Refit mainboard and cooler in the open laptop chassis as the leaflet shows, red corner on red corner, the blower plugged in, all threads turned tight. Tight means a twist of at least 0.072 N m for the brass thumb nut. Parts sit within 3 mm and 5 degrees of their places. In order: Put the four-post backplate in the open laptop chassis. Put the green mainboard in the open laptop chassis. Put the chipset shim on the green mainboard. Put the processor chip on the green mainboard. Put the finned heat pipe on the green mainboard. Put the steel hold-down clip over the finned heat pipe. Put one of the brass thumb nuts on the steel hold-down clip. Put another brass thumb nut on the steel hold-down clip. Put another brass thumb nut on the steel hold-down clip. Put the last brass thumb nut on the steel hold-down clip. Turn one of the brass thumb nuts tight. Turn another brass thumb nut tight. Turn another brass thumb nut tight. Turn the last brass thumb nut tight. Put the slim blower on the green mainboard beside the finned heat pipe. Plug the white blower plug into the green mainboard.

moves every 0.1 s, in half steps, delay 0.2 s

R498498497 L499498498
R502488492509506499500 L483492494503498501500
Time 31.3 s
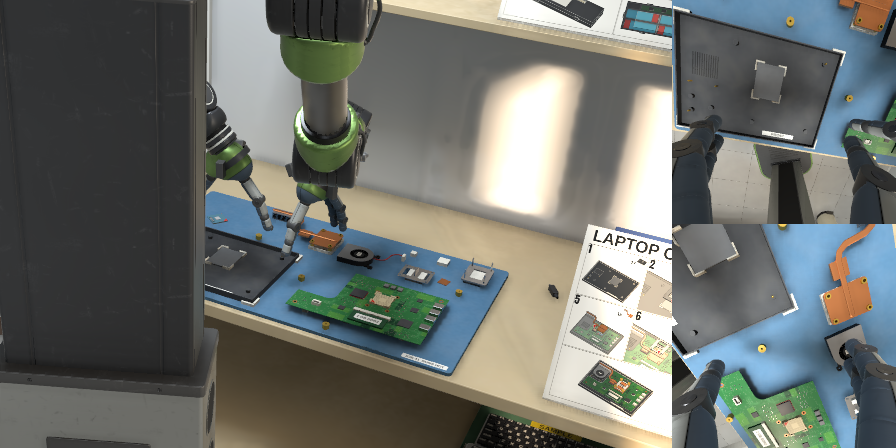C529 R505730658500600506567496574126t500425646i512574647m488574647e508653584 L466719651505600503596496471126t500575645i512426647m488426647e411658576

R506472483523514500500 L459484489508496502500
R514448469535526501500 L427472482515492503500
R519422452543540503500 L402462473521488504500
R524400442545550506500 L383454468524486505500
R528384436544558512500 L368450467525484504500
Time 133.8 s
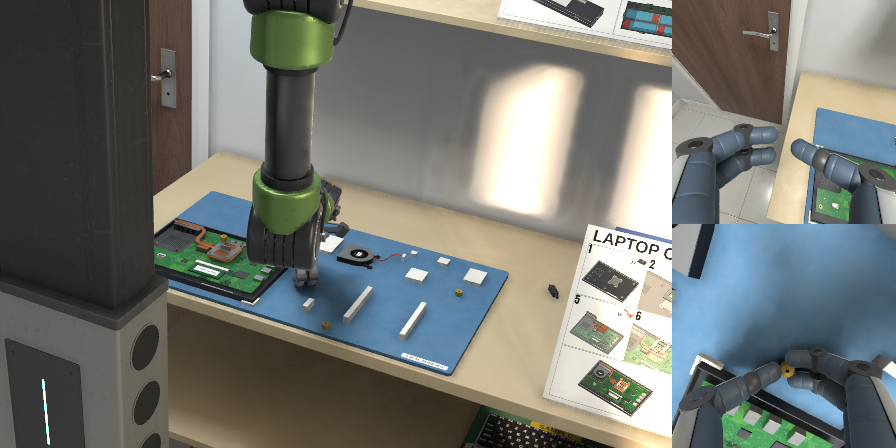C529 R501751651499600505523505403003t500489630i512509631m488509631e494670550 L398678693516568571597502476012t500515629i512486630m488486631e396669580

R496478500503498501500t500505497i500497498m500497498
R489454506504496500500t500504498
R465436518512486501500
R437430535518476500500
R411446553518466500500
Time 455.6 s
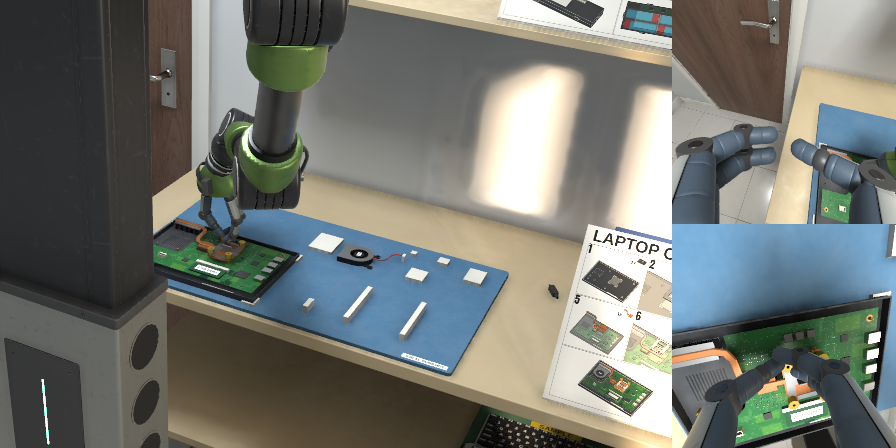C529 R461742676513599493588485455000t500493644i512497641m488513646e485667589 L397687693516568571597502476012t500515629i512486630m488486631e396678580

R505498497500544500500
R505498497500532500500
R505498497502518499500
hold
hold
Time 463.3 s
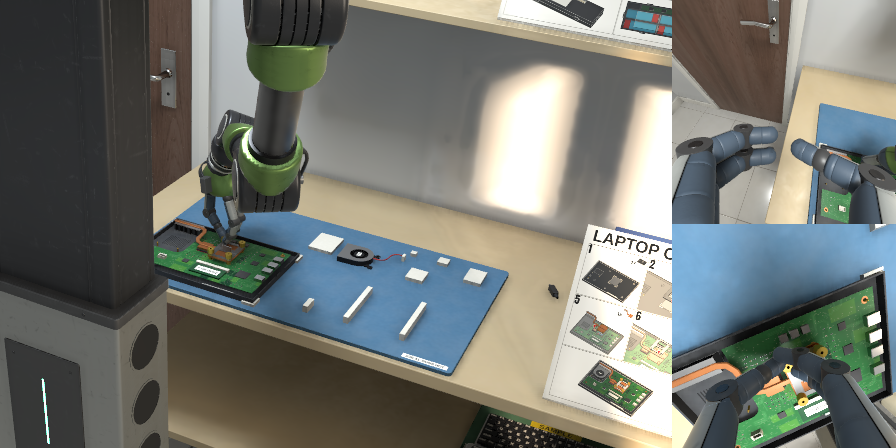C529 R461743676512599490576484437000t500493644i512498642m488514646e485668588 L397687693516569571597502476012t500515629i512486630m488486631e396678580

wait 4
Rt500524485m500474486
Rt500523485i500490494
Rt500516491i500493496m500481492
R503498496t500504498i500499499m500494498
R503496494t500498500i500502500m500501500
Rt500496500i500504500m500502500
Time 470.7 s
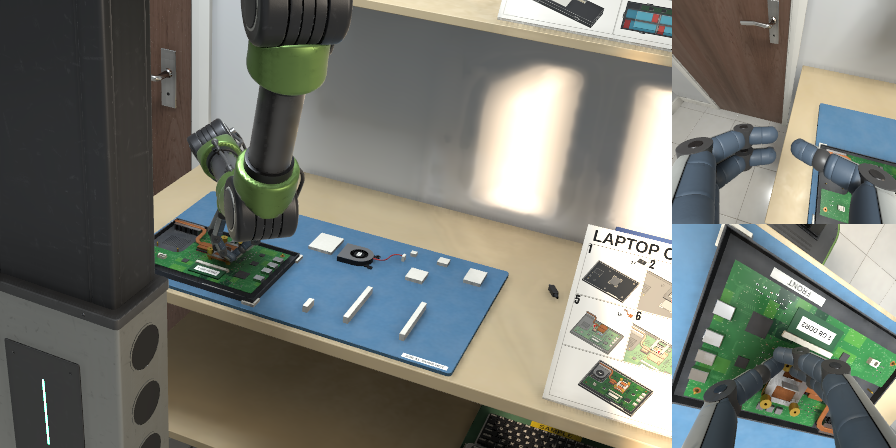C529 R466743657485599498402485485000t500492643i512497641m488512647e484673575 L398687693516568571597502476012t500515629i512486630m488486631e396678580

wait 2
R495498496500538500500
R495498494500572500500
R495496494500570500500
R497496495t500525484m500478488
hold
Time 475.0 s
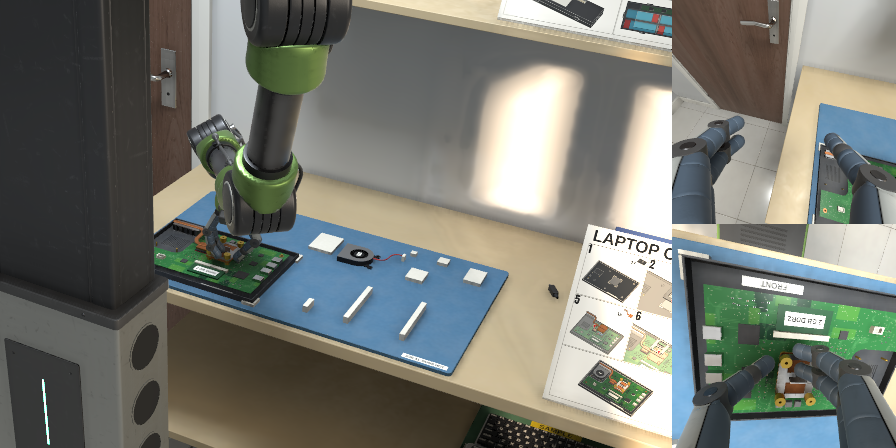C529 R465741657485599503403485519020t500481645i512518646m488518646e483672578 L398687693516568571597502476102t500561648i512442649m488442649e396678580

hold
R511478494508512503500 L518500495503514514500t500493500i500507500m500507500
R522456491519526506500t500505498i500496499m500497499 L539504493506528529500t500488500i500512500m500512500
R543436482540550511500t500502500i500497500m500498500 L569506489510550549500t500489500i500512500m500512500
R560428473553572515500t500505498i500497499m500497499 L589510485514564565500t500490499i500511499m500510499
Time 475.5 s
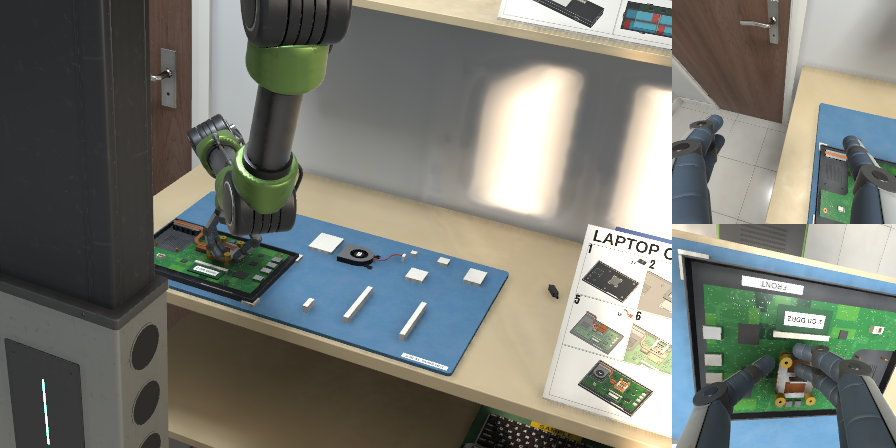C529 R465741657485599504403484520020t500481645i512518646m488518646e483672577 L398687693516569571597504475126t500573646i512428647m488428647e396678580

R577422467561590522500t500510497i500493498m500493498 L605510481517578577500t500490500i500511500m500511500
R586416466561600527500t500500501i500499500m500500501 L612514482520584582500t500489500i500512500m500511500
R592412465557604531500t500503499i500496499m500497499 L615516483525586582500t500489500i500512500m500512500
R596410468551606537500t500494503i500503502m500503502 L613520484526586581500t500489500i500512500m500512500
R601410468543608543500 L613522484530586579500t500489500i500512500m500512500
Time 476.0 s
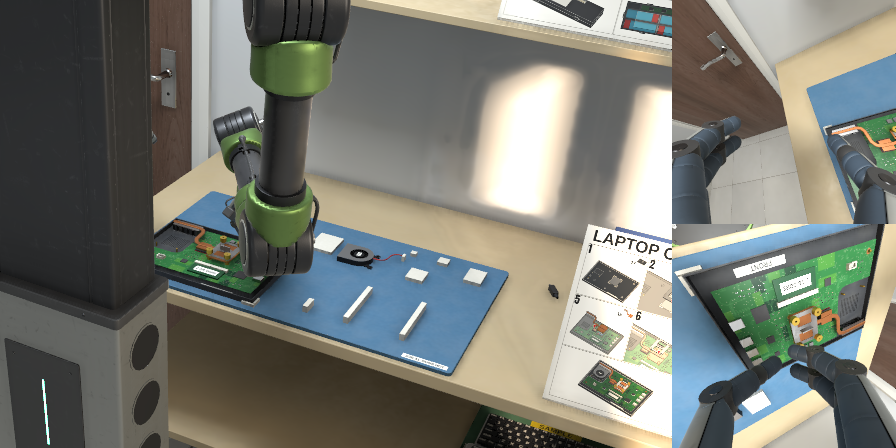C529 R477726653487588546426460555006t500490643i512512645m488513645e492678554 L416689691517568571564547439091t500555646i512448647m488447647e393678583

R604412466538608550500 L613524484532588578500t500489500i500512500m500512500
R607416467530608554500i500502500 L614528481533588577500t500489500i500505500m500505500
R609420468526606559500t500499500 L614532481536588578500t500495500i500505500m500505500
R609428468522604563500 L615536483536588578500t500495500i500504500m500504500
R610436470519602567500 L615538483536588578500t500497499
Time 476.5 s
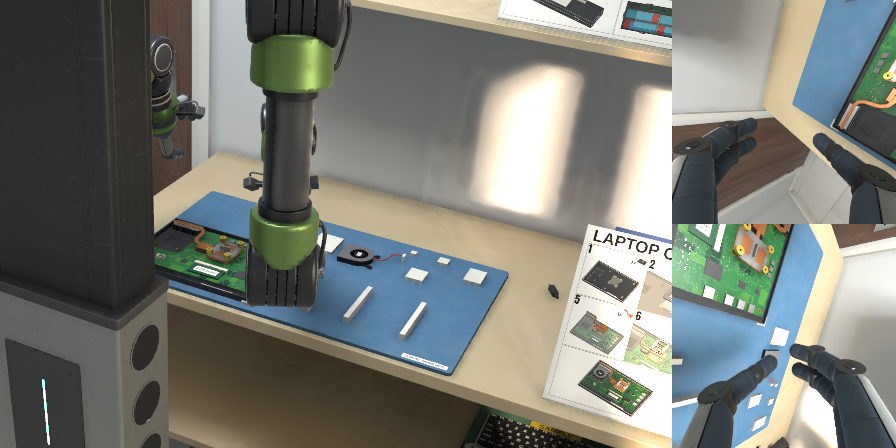C529 R499707647511568572497427569014t500484646i512515647m488515647e494678536 L440694688524564573483577438058t500539646i512464647m488463647e391678588

R610444470519600571500 L615542483535588576500t500497500i500502500
R610450470520598573500 L617544482535588576500t500496499i500503499m500503499
R608456469525596575500 L615550483533590575500t500499500i500501500m500501500
R605462468530594575500 L615552483531590576500
R603468469535590572500 L613556484526592576500i500499500
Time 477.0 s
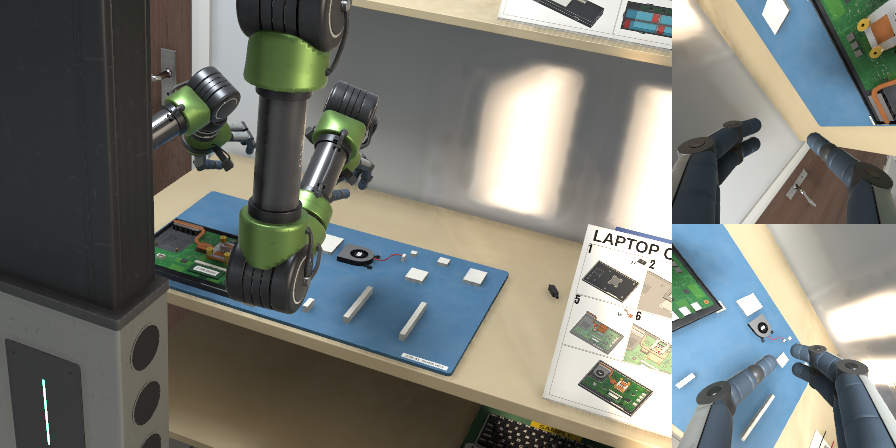C529 R523693641530568566573439530015t500483646i512516646m488515647e490678536 L465703684536561570418557492049t500533645i512468647m488467647e395678593

R597474470539584566500 L612556485522592577500t500501500
R580480476537568553500 L611558487515594576500
R558486481529552539500 L609560488509596574500
R533490490518530522500 L606560487504598572500
L604560488497598572500
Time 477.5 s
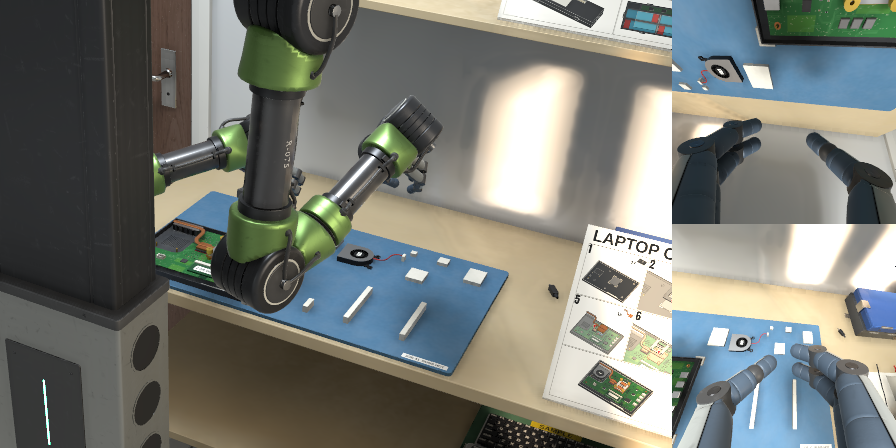C529 R544687635535570562592485465015t500483646i512516646m488515647e485677537 L490715681542572556418503557048t500533645i512468646m488468647e406677598

R504498498504504503500 L601560490488598567500
L597558492480598565500
L593556492472596562500
L588550495470590559500
R496498497 L570538495473574548500
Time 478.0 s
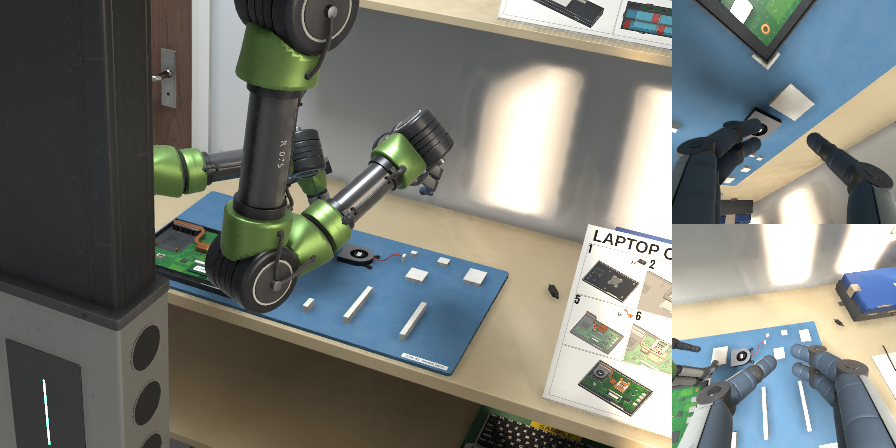C529 R549686634537568563588497452015t500483646i512516646m488515647e483677537 L513729677528593526483478596049t500534645i512468646m488468647e424672607

L550526496478556536500
L525516496486534521500
L510506497
hold
hold
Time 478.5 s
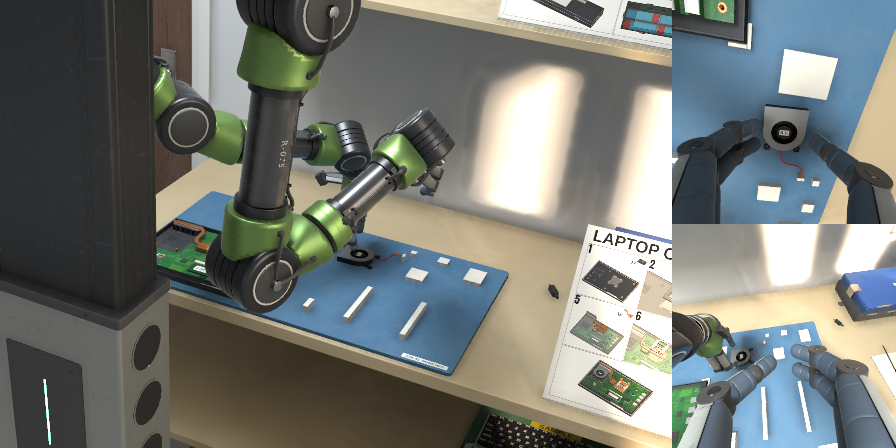C529 R549686634537568563588497452015t500483646i512516646m488515647e483677536 L527738676501600501537499593049t500534645i512468646m488468647e447656620

hold
hold
hold
hold
R496498500 L496496500
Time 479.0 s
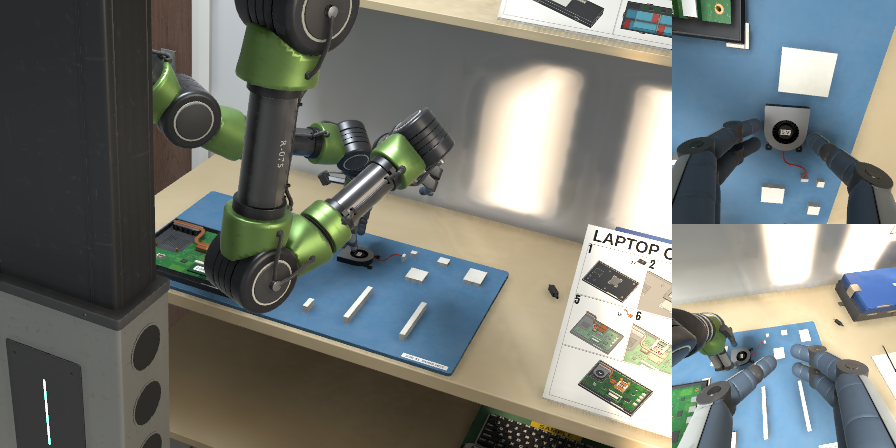C529 R549686634537568563588497452015t500483646i512516646m488515647e483677536 L527738676500600500539500592049t500534645i512468646m488468647e448655621

R494498501
hold
hold
hold
L499514498500498500500
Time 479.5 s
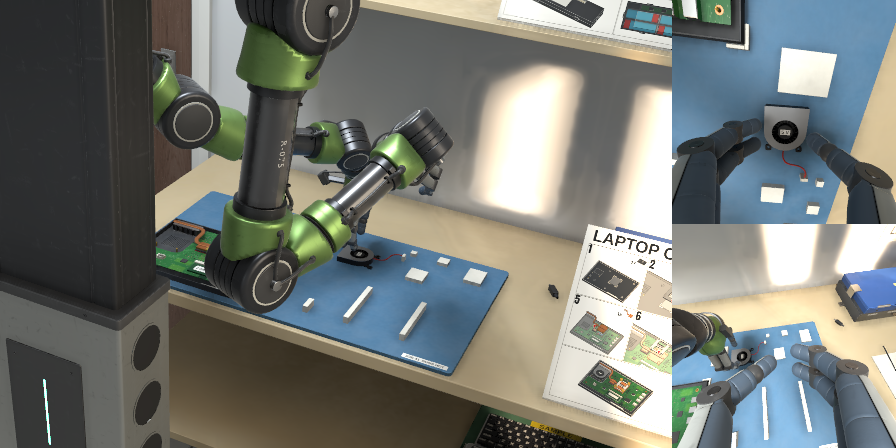C529 R549686634537568563588497452015t500483646i512516646m488515647e483677536 L527738676500600500539500592049t500534645i512468646m488468647e447655620

L500530500500496500500
L500538500
L500534500
L497522499
hold
hold
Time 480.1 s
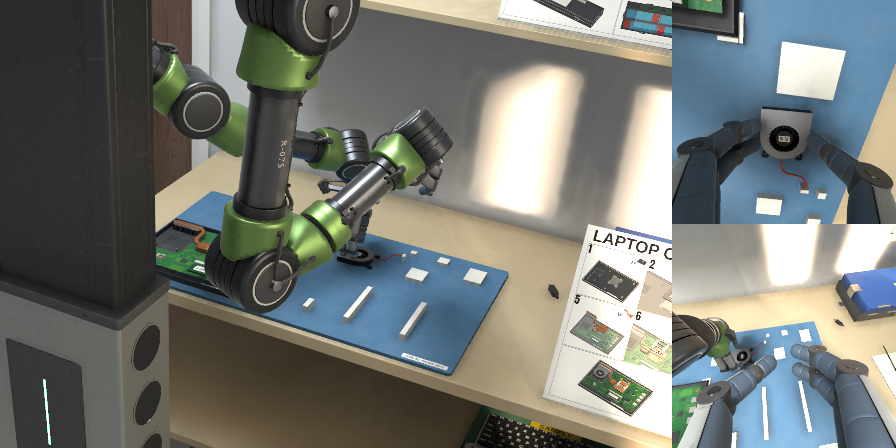C529 R549686634537568563588497452015t500483646i512516646m488515647e483677536 L527744676500600500537501593049t500534645i512468646m488468647e452650623

hold
hold
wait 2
Lt500496500i500504500m500504500
Lt500495500m500505500
Li500505500m500505500
